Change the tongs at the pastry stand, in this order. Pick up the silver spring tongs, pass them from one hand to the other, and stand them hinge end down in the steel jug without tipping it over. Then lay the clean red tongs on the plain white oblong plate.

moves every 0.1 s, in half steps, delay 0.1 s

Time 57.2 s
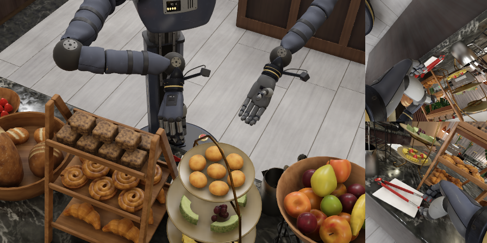C546 R505773504520596478476483404025t515527625i521567626m504566625r488566622l472569609e423719531 L563766522450481415516402512080t515500624i521405625m504405625r487405621l472405607e634717621

R473430559514500496500
R476436551514500496500
R479448544512500497500
R485464530508500499500
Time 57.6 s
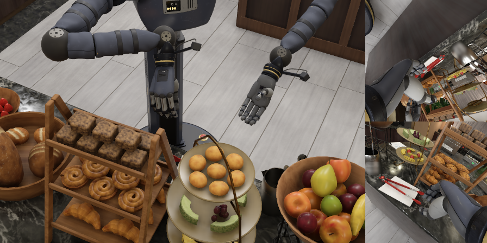C546 R499758516523596487476493403025t515527625i521567626m504566625r488566622l472569609e416712533 L563766522450481415516402512080t515500624i521405625m504405625r487405621l472405607e634717621

R493478518
R497490508502500499500
hold
hold
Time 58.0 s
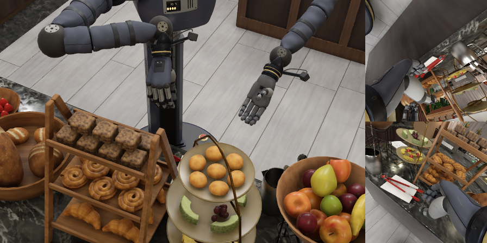C546 R497754520523597489475495403025t515527625i521567626m504566625r488566622l472569609e413709534 L563766522450481415516402512080t515500624i521405625m504405625r487405621l472405607e634717621

hold
hold
hold
hold
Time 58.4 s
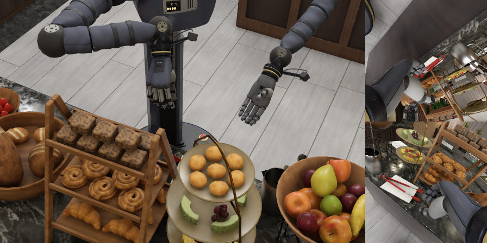C546 R497754520523597489475495403025t515527625i521567626m504566625r488566622l472569609e413709534 L563766522450481415516402512080t515500624i521405625m504405625r487405621l472405607e634717621

hold
hold
hold
hold
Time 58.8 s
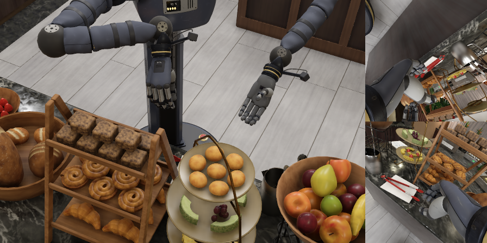C546 R497754520523597489475495403025t515527625i521567626m504566625r488566622l472569609e413709534 L563766522450481415516402512080t515500624i521405625m504405625r487405621l472405607e634717621

done
